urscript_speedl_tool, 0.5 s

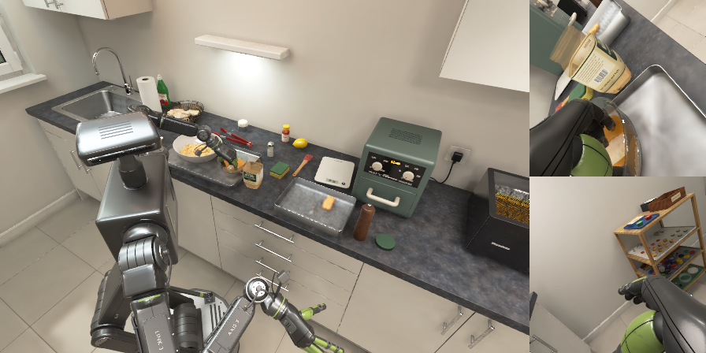R 181 801 337, 89 43 18, 19 0 -98, 96, tips 15 -12 123, 21 106 124, 4 106 126, -13 107 121, -27 101 104. L -169 883 1145, 10 98 19, -92 2 39, 25, tips 14 -19 124, 15 -75 125, 6 -43 75, -10 -40 66, -21 -39 59. Base. Camera 911, 0 63 77, 100 -1 0

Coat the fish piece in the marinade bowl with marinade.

speedl(in_tool([0.000, 0.001, -0.001, 0.00, 0.00, 0.00]), a=5) # right
rq_move(0) # right
set_thumb([0.000, 0.000, 0.000]) # right
set_index([0.000, 0.000, 0.000]) # right
set_middle([0.000, 0.000, 0.000]) # right
set_ring([0.000, 0.000, 0.000]) # right
set_little([0.000, 0.000, 0.000]) # right
speedl(in_tool([0.003, 0.000, 0.008, 0.00, 0.00, 0.00]), a=5) # left
rq_move(252) # left
set_thumb([0.002, -0.021, -0.006]) # left
set_index([0.003, 0.021, -0.006]) # left
set_middle([0.000, 0.000, -0.006]) # left
set_ring([0.000, 0.000, -0.006]) # left
set_little([-0.001, 0.000, -0.004]) # left
set_base([0.000, 0.000, 0.000])
